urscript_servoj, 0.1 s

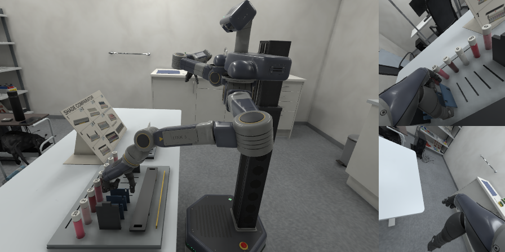R joints 40 103 84 86 -65 -93 -84, 222 -671 266, 0 0 -100, 77 -64 0, 96, tips 15 -12 123, 21 106 124, 4 106 125, -13 107 122, -28 104 102. L joints 81 83 -104 94 69 -41 23, 502 398 74, 0 0 -100, -100 0 0, 52, tips 15 -1 125, 15 -93 126, 6 -44 74, -10 -40 66, -22 -39 60. Torso joints 510. Base. Camera 288 955 550, -3 -92 -38, -100 2 4
servoj([0.6940, 1.7920, 1.4731, 1.4999, -1.1364, -1.6283, -1.4598]) # right
rq_move(0) # right
set_thumb([0.015, -0.012, 0.123]) # right
set_index([0.021, 0.106, 0.124]) # right
set_middle([0.004, 0.106, 0.125]) # right
set_ring([-0.013, 0.107, 0.122]) # right
set_little([-0.028, 0.104, 0.102]) # right
servoj([1.4069, 1.4554, -1.8217, 1.6360, 1.1961, -0.7124, 0.3954]) # left
rq_move(117) # left
set_thumb([0.015, -0.001, 0.125]) # left
set_index([0.015, -0.093, 0.126]) # left
set_middle([0.006, -0.044, 0.074]) # left
set_ring([-0.010, -0.040, 0.066]) # left
set_little([-0.022, -0.039, 0.060]) # left
set_torso([0.510])
set_base([0.000, 0.000, 0.0000])

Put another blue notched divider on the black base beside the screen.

rq_move(134) # left
set_thumb([0.015, -0.008, 0.125]) # left
set_index([0.015, -0.086, 0.126]) # left
set_middle([0.006, -0.044, 0.073]) # left
set_ring([-0.010, -0.040, 0.065]) # left
set_little([-0.021, -0.039, 0.060]) # left
set_base([0.000, 0.000, 0.0001])
